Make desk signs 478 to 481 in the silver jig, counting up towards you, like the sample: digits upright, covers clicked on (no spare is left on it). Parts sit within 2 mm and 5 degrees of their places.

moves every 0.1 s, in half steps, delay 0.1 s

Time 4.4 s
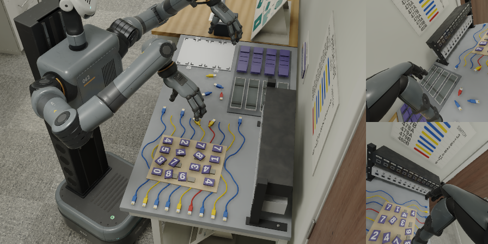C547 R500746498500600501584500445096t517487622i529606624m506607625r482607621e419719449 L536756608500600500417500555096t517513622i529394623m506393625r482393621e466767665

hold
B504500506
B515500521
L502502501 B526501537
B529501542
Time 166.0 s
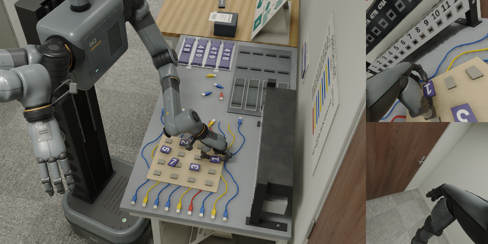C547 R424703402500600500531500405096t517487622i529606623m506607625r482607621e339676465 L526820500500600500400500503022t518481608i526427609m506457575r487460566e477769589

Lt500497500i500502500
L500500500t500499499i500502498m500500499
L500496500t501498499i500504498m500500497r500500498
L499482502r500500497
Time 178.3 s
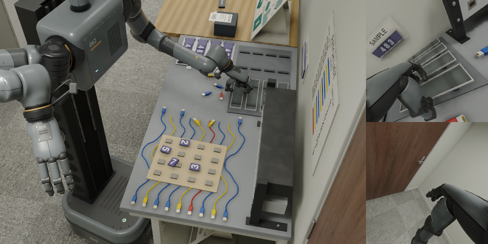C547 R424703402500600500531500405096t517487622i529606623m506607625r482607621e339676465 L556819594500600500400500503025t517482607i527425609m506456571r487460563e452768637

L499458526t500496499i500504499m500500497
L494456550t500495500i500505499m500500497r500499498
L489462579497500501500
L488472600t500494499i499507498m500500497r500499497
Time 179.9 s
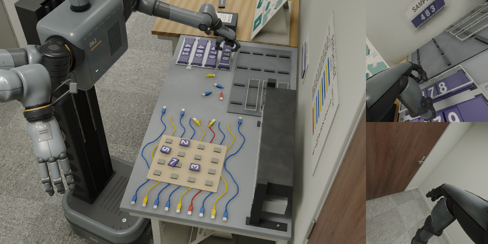C547 R424703402500600500531500405096t517487622i529606623m506607625r482607621e339676465 L548816662500600497400500502025t517482608i527425609m506455564r486457557e437745662

L498514499
hold
L498500499
hold
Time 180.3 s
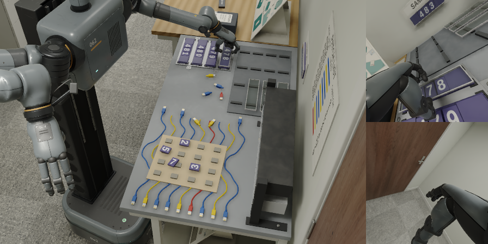C547 R424703402500600500531500405096t517487622i529606623m506607625r482607621e339676465 L548818662500600498400500502025t517482608i527425609m506455564r486457557e438747661

hold
L500500500497500501500
L501502498
L500502500498500499500
L500502500
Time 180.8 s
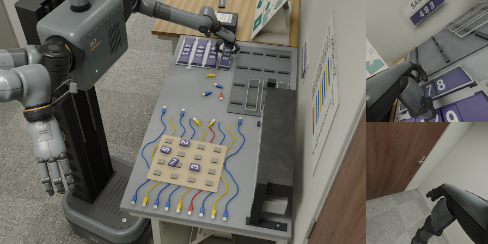C547 R424703402500600500531500405096t517487622i529606623m506607625r482607621e339676465 L548819662500600496400500502025t517482608i527425609m506455564r486457557e438746661

L500506500
L501508498
L500506500
hold
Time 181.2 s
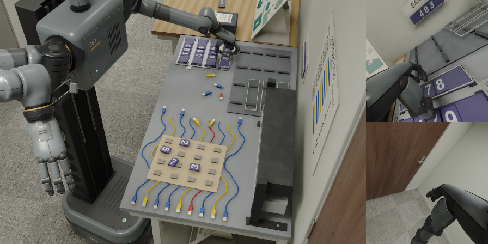C547 R424703402500600500531500405096t517487622i529606623m506607625r482607621e339676465 L548820662500600496400500502025t517482608i527425609m506455564r486457557e438747661

hold
L500506500
L500510500
L500516500
L500522500
L500526500
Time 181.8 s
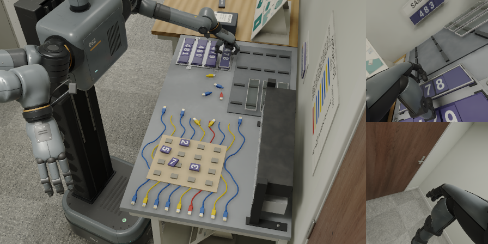C547 R424703402500600500531500405096t517487622i529606623m506607625r482607621e339676465 L548820662501600496400501502026t517482607i527425608m506455564r486457557e439747661

R505498504 L501530498
hold
hold
hold
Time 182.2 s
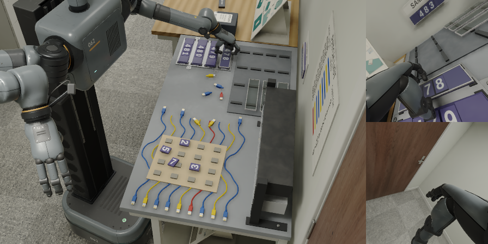C547 R423704402500600500531500405096t517487622i529606623m506607625r482607621e339676465 L548821662501600496400501502026t517482607i527424608m506455564r486457557e439748660

hold
L502504501
L501502498
R505498503 L501504498
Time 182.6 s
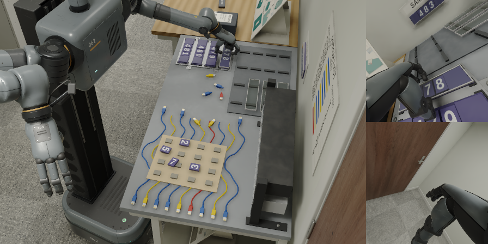C547 R424703402500600500531500405096t517487622i529606623m506607625r482607621e339676465 L548820662500600496400500502026t516483607i527425608m506455564r486457557e439747661

hold
R501500498 L498504499
hold
Lt501495499i500505499
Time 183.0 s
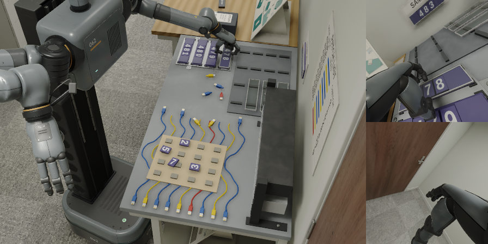C547 R424703402500600500531500405096t517487622i529606623m506607625r482607621e339676465 L548820662500600496400500502026t516482607i527425608m506455564r486457557e439747660

Lt500498500i500502500
L500502500t500501500i500499500
Lt500502500
L500498500i500498500
L502486496
L504474491t500501500m500500501
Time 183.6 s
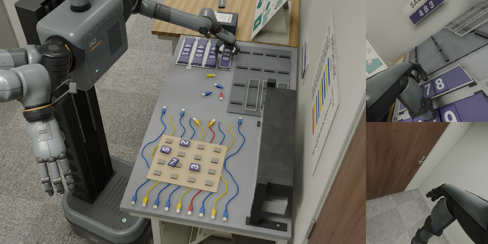C547 R424703402500600500531500405096t517487622i529606623m506607625r482607621e339676465 L548820662500600496400500502028t516484607i527423608m506455564r486457557e438747661

L510464469m500501505r500501505
L517462444t501501500m500500506
L527470418503500499500m500500506r500501505
L534478399m500500506r500501505
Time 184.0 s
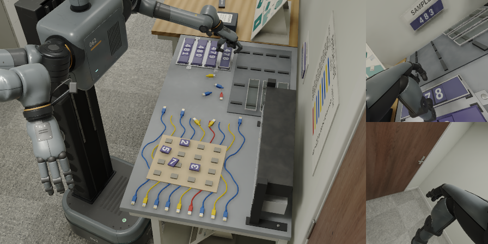C547 R424703402500600500531500405096t517487622i529606623m506607625r482607621e339676465 L551812653500600496400500502029t517484608i527423608m506456569r487458561e440749659

L538486390r500501504
L539494388502500501500r500501503
L537498387m500500501
L537500387r500500501
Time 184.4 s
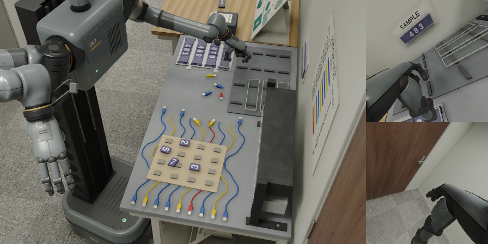C547 R424703402500600500531500405096t517487622i529606623m506607625r482607621e339676465 L559810629500600498400500502029t517485608i527423608m506456574r487460566e449757652

L537500389503500499500
L535500393
L531504406
L526508417
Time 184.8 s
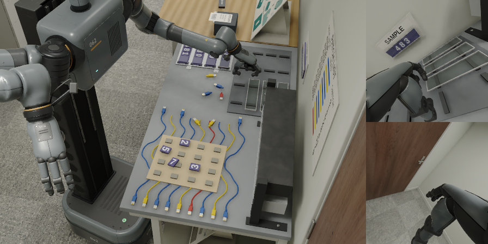C547 R424703402500600500531500405096t517487622i529606623m506607625r482607621e339676465 L567810605500600499400500502029t517485608i527423608m506456575r487460567e461764640

L520516434
L517520450501502498500
L509522471
L504522486500500500500
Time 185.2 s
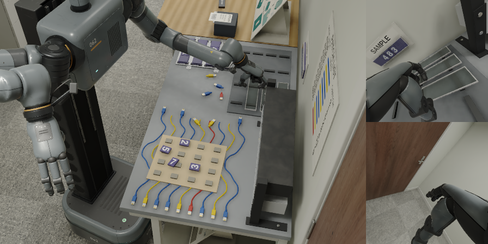C547 R424703402500600500531500405096t517487622i529606623m506607625r482607621e339676465 L572813592501600500400501503029t517485608i527423608m506456575r487460567e466766633

L500514496
hold
hold
hold
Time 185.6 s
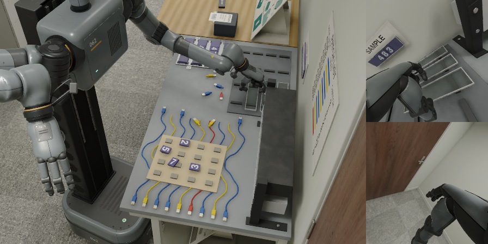C547 R424703402500600500531500405096t517487622i529606623m506607625r482607621e339676465 L572816591500600500400500502029t517485608i527423608m506456575r487460567e466767632

L502510501
L501518503
L499518502
L499516502
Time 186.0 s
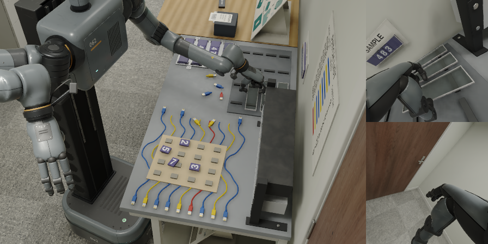C547 R424703402500600500531500405096t517487622i529606623m506607625r482607621e339676465 L572818591500600500400500502029t517485608i527423608m506456575r487460567e466767631

L500508500
hold
Li500500501
hold
Lt500497500i500502501
L500502500t500495500i500505500
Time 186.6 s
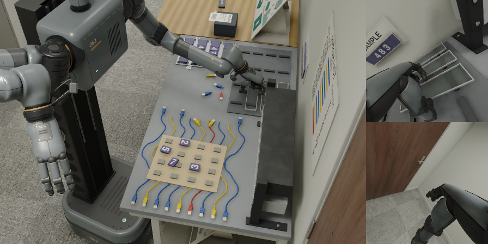C547 R424703402500600500531500405096t517487622i529606623m506607625r482607621e339676465 L572820591501600500400501502028t517485608i527423609m506456575r487460567e466767631

L501504498501502498500
Lt500498500i500502499
L500504500500500500500t501497500i500503499m500500498r500500498
Lm500500497r500500497
L500500500t501496499i500504499m500500497r500500497
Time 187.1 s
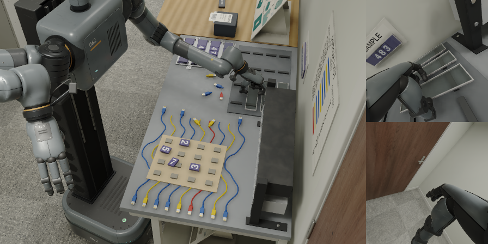C547 R424703402500600500531500405096t517487622i529606623m506607625r482607621e339676465 L572820591502600500400502503026t517483608i527425609m506456573r487460565e466767631

L499486502m500500497r500500497
L497470507
L486458524t501495499i500505499m500500497r500499498
L475456548
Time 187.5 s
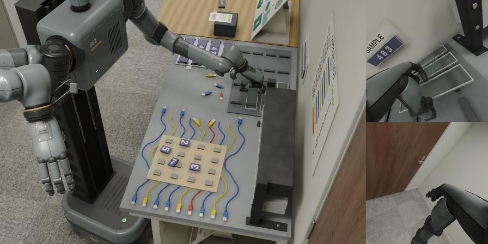C547 R424703402500600500531500405096t517487622i529606623m506607625r482607621e339676465 L571815592501600500400501503025t517482607i527425609m506456570r487460562e464766634

L462464573497500501500t500494499i499506498m500500497r500500497e457476559
L452474592
L447484603t500493499i499507498m500500497r500499497
L445490607499498502500
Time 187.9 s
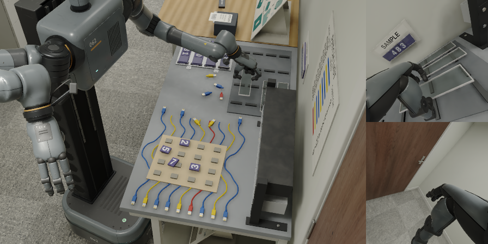C547 R424703402500600500531500405096t517487622i529606623m506607625r482607621e339676465 L564809606501600499400501503025t517482608i527425609m506456567r487459559e456762644

L444494606
L444498604499500502500m500499498r500499499
L444502606
L444502604497500501500
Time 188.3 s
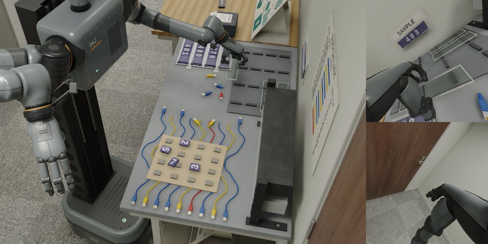C547 R424703402500600500531500405096t517487622i529606623m506607625r482607621e339676465 L551807629501600498400501503025t517482608i527425609m506456564r487458557e440754655

L445506602
L449510600
L455516587501500503500
L461522574
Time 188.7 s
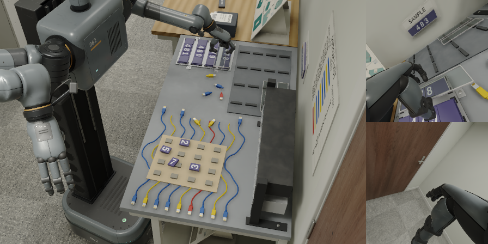C547 R424703402500600500531500405096t517487622i529606623m506607625r482607621e339676465 L538809654500600497400500503025t517482608i527425609m506455563r486457557e425742662

L470530554499498502500
L481534535
L489534519
L497528507
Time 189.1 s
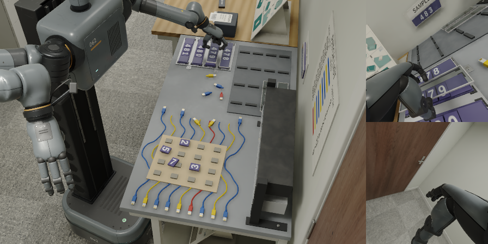C547 R424703402500600500531500405096t517487622i529606623m506607625r482607621e339676465 L532816665499600497400499502025t516482608i527425609m506455563r486457557e424741663

L499516502
hold
hold
L501498498499502497500
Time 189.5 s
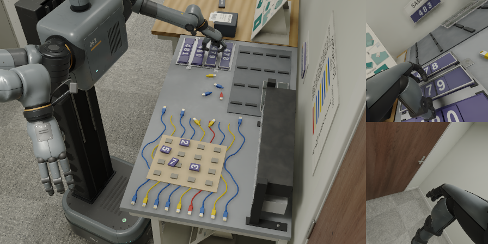C547 R424703402500600500531500405096t517487622i529606623m506607625r482607621e339676465 L532819666499600497400499502025t516482608i527425609m506455563r486457557e424742662

hold
L500500500499500497500
L500502500
L500506500
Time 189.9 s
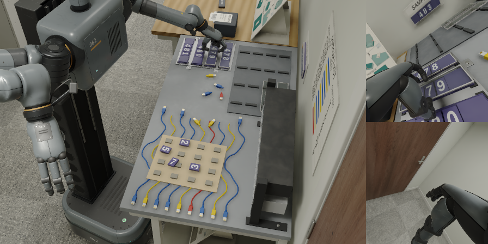C547 R424703402500600500531500405096t517487622i529606623m506607625r482607621e339676465 L532819665501600496400501503025t516482608i527425609m506455563r486457557e424742662

L500508500
L500506500
hold
Lt502493498
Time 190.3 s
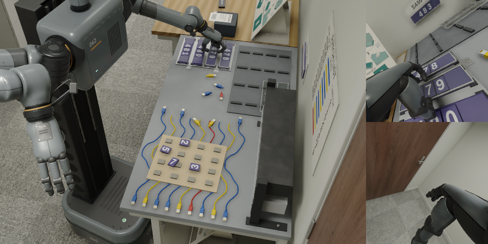C547 R424703402500600500531500405096t517487622i529606623m506607625r482607621e339676465 L532820665501600496400501503025t517482608i527425609m506455563r486457557e424742662

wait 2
L500506500
L500512500
L500518500
L501524498
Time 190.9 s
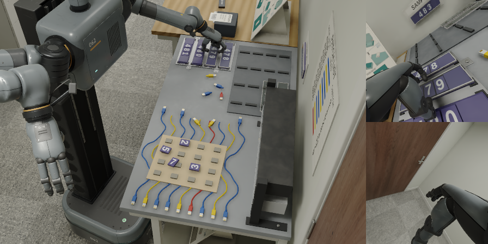C547 R423703402500600500531500405096t517487622i529606623m506607625r482607621e339676465 L532820665502600496400502503026t517482607i527425609m506455563r486457557e424742662

R503500504 L501526498
L501530498
hold
hold
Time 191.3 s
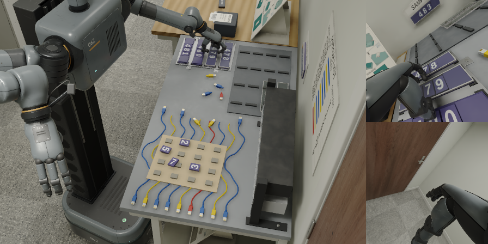C547 R423704402501600500531500405096t517487622i529606623m506607625r482607621e339676465 L532821665502600496400503503026t517482607i527425608m506455563r486457557e424743661

hold
L504504502 B500500500
L501502498
hold
hold
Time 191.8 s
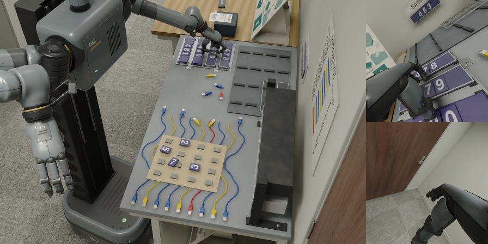C547 R424703402500600500531500405096t517487622i529606623m506607625r482607621e339676466 L532820665501600496400501503026t517483607i527425609m506455563r486457557e424742662

R501500498
L501504498
Lt501495500i500505499
L501502498t500498500i500502500
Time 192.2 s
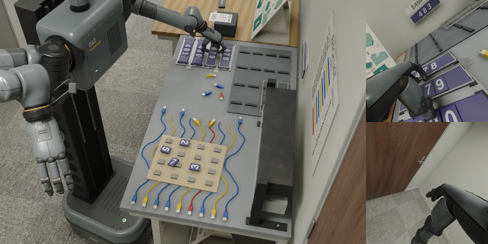C547 R424703402500600500531500405096t517487622i529606623m506607625r482607621e339676465 L532820665502600496400502503026t517482607i527425609m506455563r486457557e424743662

Lt500501500i500499500
Lt500502500i500498500
L501498498t500502500
L502484496i500498500
L507470490m500501503r500501503
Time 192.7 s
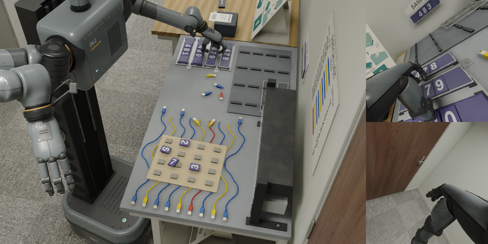C547 R424703402500600500531500405096t517487622i529606623m506607625r482607621e339676465 L532820665501600496400501502028t516484608i527423609m506455563r486457557e424743662

L523464471t501501500m500501507r500501505
L538462447m500502507r500501505
L555470424502500501500m500500507r500501505
L568480408m500500505r500501504
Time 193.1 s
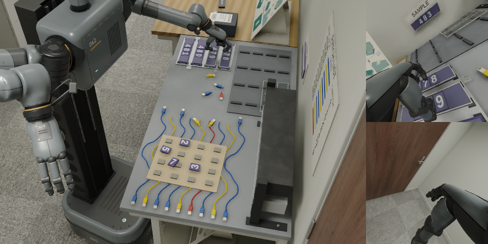C547 R424703402500600500531500405096t517487622i529606623m506607625r482607621e339676465 L540811654501600497400501503029t517485608i527422609m506457571r487459563e428745661

L572488399r500501504
L573494397
L572498399502500501500
L573498397
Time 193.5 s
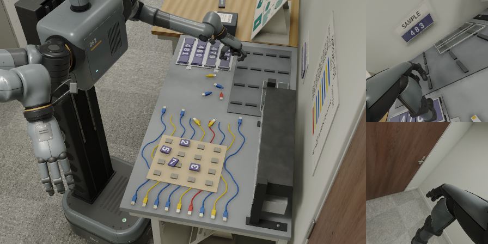C547 R424703402500600500531500405096t517487622i529606623m506607625r482607621e339676465 L556810632500600498400500502029t517485608i527422609m506457574r487460567e444755654

L573500395
L572500399501500498500
L573500397
L568500402503500499500
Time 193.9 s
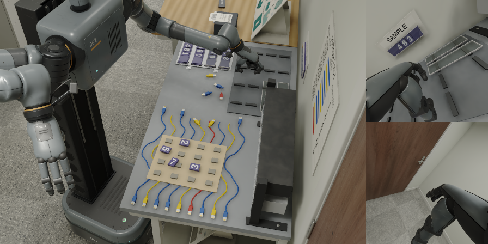C547 R424703402500600500531500405096t517487622i529606623m506607625r482607621e339676465 L573810609500600498400500502029t517485608i527422609m506457574r487460567e463762641

L559504413
L552506423
L542514438
L533520454
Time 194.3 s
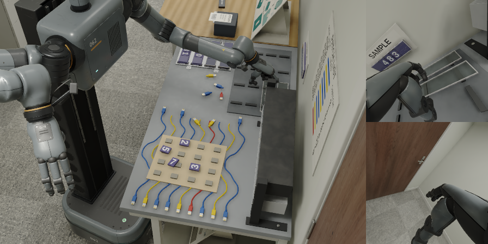C547 R424703402500600500531500405096t517487622i529606623m506607625r482607621e339676465 L584811593500600499400500502029t517485608i527422609m506457574r487460567e475763631

L520524472
L509524486
L502516496
hold
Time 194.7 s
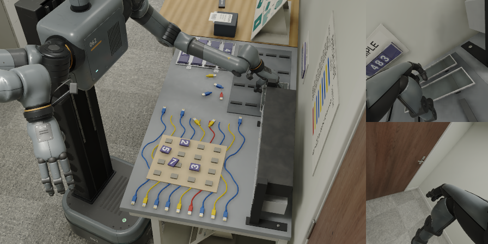C547 R424703402500600500531500405096t517487622i529606623m506607625r482607621e339676465 L588816587500600499400501502029t517485608i527422609m506457574r487460567e480764624

hold
L500508500
L500516500503502499500
L500518500
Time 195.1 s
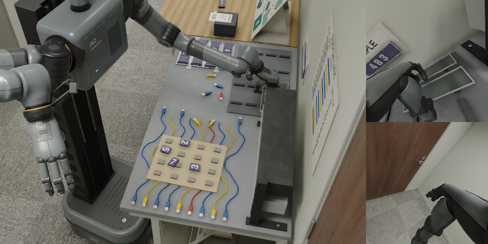C547 R424703402500600500531500405096t517487622i529606623m506607625r482607621e339676465 L588818588501600500400501503029t517485608i527422609m506457574r487460567e480764623

L500516500500500500500
hold
hold
hold
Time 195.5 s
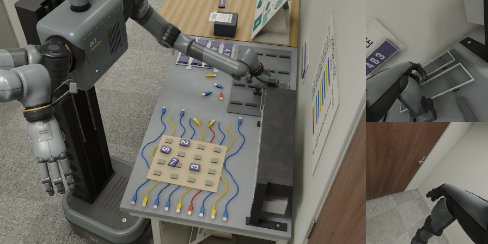C547 R424703402500600500531500405096t517487622i529606623m506607625r482607621e339676465 L588820587501600500400501503029t517485608i527422609m506457574r487460567e480764623

L500502500t500497500i500503500
Lt500495500i500505500
hold
Lt500499500i500501500
Lt501497499i500503499m500500499r500500498
L500498500m500500497r500500497
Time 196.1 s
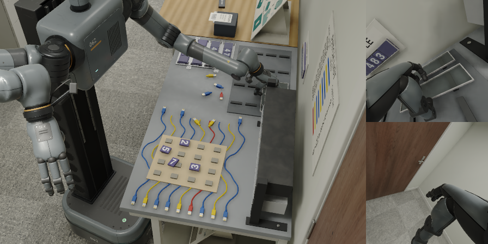C547 R424703402500600500531500405096t517487622i529606623m506607625r482607621e339676465 L588820587501600500400501503026t517483608i527425609m506457574r487460566e480764622

L499482502t501496499i500504499r500500497
L495466506m500500497r500500497
L477456525t500495499i500505499m500500497r500500497
L459454549497500501500m500500497r500500497e461494559
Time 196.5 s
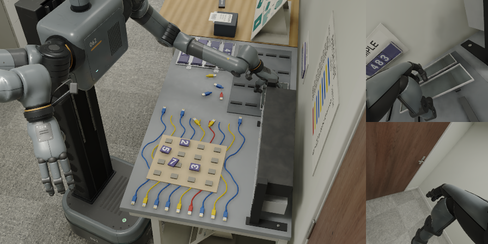C547 R424703402500600500531500405096t517487622i529606623m506607625r482607621e339676465 L586815588501600500400501503025t517482607i527425609m506456571r487460563e479764624

L439464573t500494499i499506498m500500497r500500497e441492574
L425476589e422490576
L417486596i500507498m500500497r500499498e410484575
L417492596
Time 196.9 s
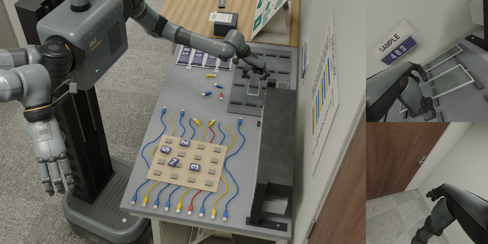C547 R424703402500600500531500405096t517487622i529606623m506607625r482607621e339676465 L572808605501600499400501503025t517482608i527425609m506456567r487460559e466763639

L417496598
L415500597499498502500t501493499m500499498r500499498
L414500599
L417500598499500502500
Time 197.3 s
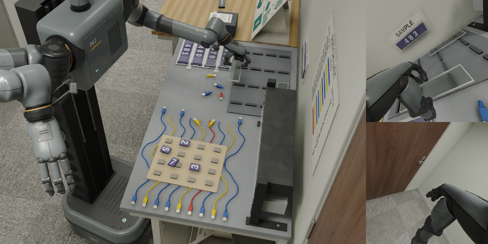C547 R424703402500600500531500405096t517487622i529606623m506607625r482607621e339676465 L551807629501600498400501502025t517482608i527425609m506455564r487458557e439755654

L417500598
L417500596
L418504594
L419508592499500502500
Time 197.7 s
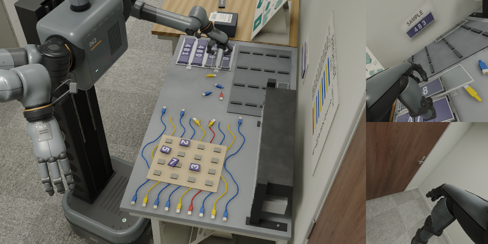C547 R424703402500600500531500405096t517487622i529606623m506607625r482607621e339676465 L533808650500600498400500502025t517482608i527425609m506455564r487458557e420744660

L426514582
L437522572e457466502
L451530557e469494490
L466536539499500502500e483504490
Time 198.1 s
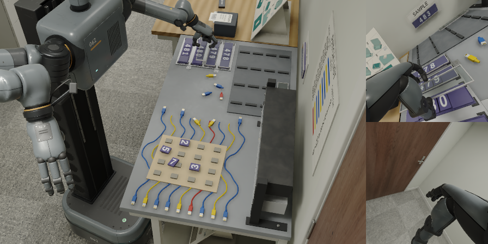C547 R424703402500600500531500405096t517487622i529606623m506607625r482607621e339676465 L520811665500600498400500502025t517482608i527425609m506455564r487458557e412736661

L482536520
L495530506
L499516502
hold
